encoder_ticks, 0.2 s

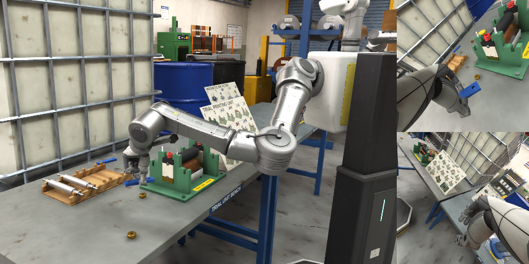R joints 81 123 -73 127 136 -58 -40, 406 -447 352, 0 0 -100, 57 82 0, 34, tips 14 26 134, 25 76 136, 7 76 136, -11 76 131. L joints -47 44 64 100 88 -76 -39, 103 781 111, 0 1 -100, -100 -9 0, 7, tips 17 -35 122, 18 -67 122, 7 -49 68, -11 -47 60. Torso joints 718. Base. Camera -851 1033 539, 87 -41 -26, -42 -91 2
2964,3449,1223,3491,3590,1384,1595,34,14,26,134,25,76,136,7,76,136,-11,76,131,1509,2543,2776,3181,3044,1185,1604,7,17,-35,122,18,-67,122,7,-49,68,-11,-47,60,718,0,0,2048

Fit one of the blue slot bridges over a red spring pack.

2964,3449,1223,3490,3591,1384,1595,34,15,26,134,25,76,136,7,76,136,-11,76,131,1498,2592,2797,3233,3139,1107,1547,0,18,-48,117,21,-54,117,7,-49,67,-11,-47,60,718,0,0,2048
